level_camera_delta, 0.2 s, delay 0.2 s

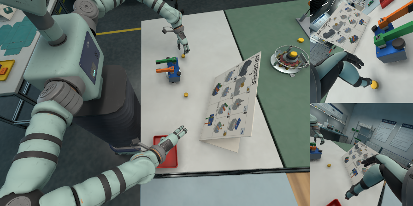R -2 628 178, 12 85 51, 87 -34 36, 81, tips 13 -10 103, 18 89 104, 3 90 105. L 89 764 767, -1 100 0, -59 0 80, 42, tips 13 -12 105, 17 -66 105, 3 -66 106. Base. Camera 1714, -10 88 46, 99 12 0

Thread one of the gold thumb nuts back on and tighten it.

R500500500 L512555524501489499501t500500500i500500500m500500500 B500500500
